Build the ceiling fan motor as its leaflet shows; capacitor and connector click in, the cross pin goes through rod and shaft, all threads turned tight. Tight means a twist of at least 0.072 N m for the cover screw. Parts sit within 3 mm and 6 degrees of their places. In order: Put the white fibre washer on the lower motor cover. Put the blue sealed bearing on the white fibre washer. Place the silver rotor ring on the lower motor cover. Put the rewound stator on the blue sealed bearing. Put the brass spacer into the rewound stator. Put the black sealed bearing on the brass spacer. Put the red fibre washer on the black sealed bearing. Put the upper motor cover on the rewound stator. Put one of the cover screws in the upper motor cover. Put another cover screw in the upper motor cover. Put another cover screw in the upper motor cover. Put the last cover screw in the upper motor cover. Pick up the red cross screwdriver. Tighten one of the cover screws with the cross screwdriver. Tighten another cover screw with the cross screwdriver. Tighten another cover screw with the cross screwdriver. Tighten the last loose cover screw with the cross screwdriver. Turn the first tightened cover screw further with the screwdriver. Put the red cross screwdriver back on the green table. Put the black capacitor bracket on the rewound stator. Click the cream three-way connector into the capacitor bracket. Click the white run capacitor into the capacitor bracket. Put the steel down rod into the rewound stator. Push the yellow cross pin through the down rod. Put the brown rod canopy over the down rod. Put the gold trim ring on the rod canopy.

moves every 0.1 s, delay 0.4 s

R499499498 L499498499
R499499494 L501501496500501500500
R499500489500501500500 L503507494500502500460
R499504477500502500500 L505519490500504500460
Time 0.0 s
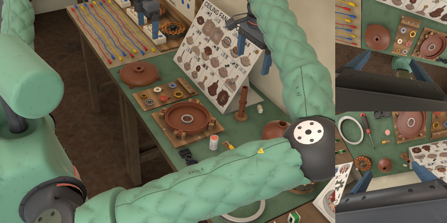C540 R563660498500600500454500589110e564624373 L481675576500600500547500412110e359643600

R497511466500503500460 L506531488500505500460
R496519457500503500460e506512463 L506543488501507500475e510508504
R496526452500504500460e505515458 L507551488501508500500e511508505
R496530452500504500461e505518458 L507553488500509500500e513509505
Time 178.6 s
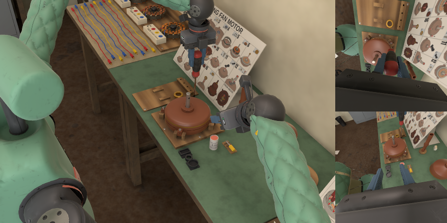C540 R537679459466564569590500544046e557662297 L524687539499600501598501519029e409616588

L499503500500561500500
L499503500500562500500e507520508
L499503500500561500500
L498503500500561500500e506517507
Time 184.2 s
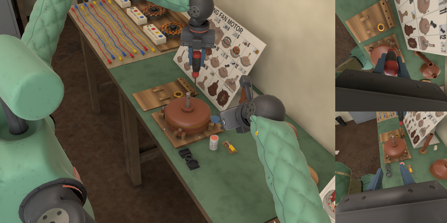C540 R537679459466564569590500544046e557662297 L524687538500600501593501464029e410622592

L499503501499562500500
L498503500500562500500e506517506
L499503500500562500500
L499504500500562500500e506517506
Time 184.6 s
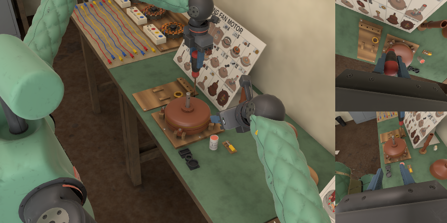C540 R537679459466564569590500544046e557662297 L524687538500600501535501406029e412629595

L499504501499561500500e505517506
L498504500499562500500e505517506
L498504500499562500500e505518506
L498504500499560500500e506518505
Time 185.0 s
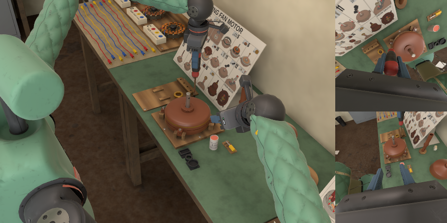C540 R537679459466564569590500544046e557662297 L524687538500600501452501412029e413635597

L499504500499559500500e507517504
L499504500499560500500e507516504
L499504500499560500500e507516504
L499504500499559500500e507516504
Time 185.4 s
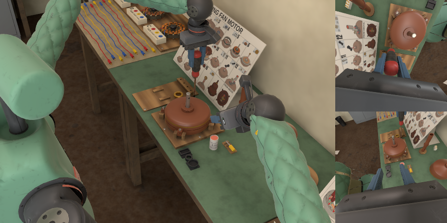C540 R537679459466564569590500544046e557662297 L524687538500600500402500478029e413640599

L499504500499558500500e507516503
L498504500499559500500e506516503
L498504500499558500500e506515503
L499501500499544500500
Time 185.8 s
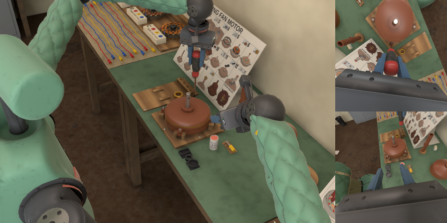C540 R537679459466564569590500544046e557662297 L524687539500600500418500557029e415645600

L499497500499520500500
L499494500500489500500
L498494499500464499500e500493498
L498496499500448499500e500490497
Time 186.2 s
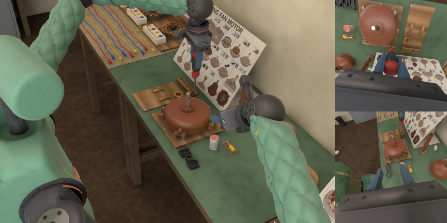C540 R537679459466564569590500544046e557662297 L524687539500600500483500599029e416649601

L498498500500444500500e501490497
L499498500500443500500
L500499500500442500500e501491497
L500499499501442500500
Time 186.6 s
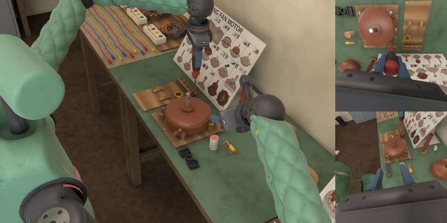C540 R537679460466564569590500544046e557662297 L524686539500600499460501591029e415646601

L499498499501443500500e503488495
L499498499501442499500
L499498500500443499500e501489496
L499498500500441500500
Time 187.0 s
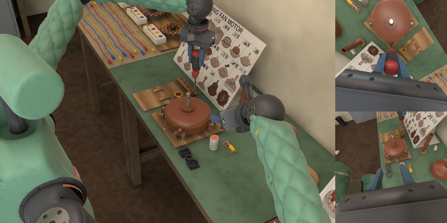C540 R537679460466564569590500544046e557662297 L524686539500600499406501534029e414642600

L499498500500441500500e503486494
L499499500500441500500
L499498500500440499500e501486494
L499498500500440499500
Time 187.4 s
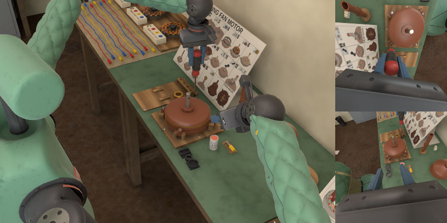C540 R537679460466564569590500544046e557662297 L524686539501600500411501454029e413637598

L499498501500439500500e503485493
L499499500500440500500
L499498500501439500500e503484492
L499499500501440500500e503484491
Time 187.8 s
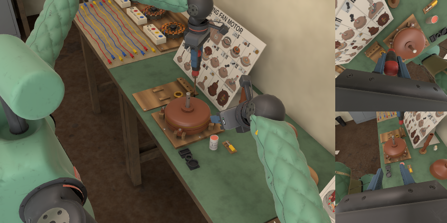C540 R537679460466564569590500544046e557662297 L524686539501600501475501403029e411631596

L499498500500439499500
L498498500500440499500e502484491
L498498500500440499500
L499499500500444500500e504482490
